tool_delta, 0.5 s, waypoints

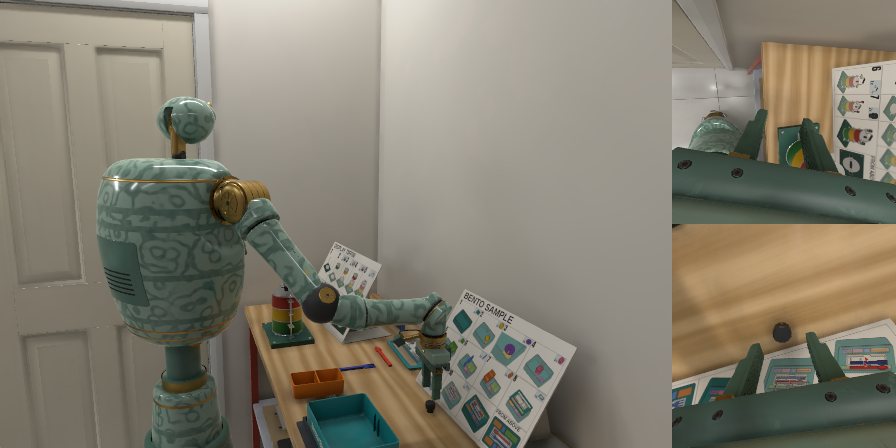R 243 626 1140, 1 100 2, -21 -1 98, 51. L -368 421 1769, 24 92 31, 96 -27 5, 39. Base. Camera 1539, 0 17 98, 100 0 0

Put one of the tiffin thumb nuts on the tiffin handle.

R501498536500501500500 L500500500 B500500500
